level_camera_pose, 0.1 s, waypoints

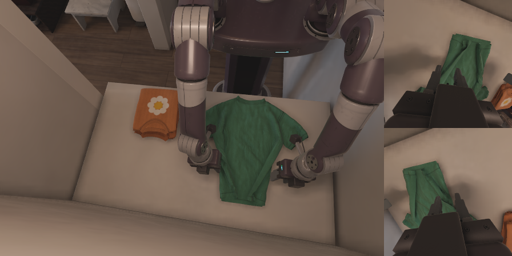R -8 809 146, 21 97 -12, -96 22 14, 34. L 214 810 110, -24 97 -5, -96 -23 14, 34. Base. Camera 916, -9 94 34, 100 9 0
R498702287521597488404522514034 L554703277476597495404477514034 B500500500

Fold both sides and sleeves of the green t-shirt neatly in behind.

R492701296518598491403519515034 L561702285480598496403481514034
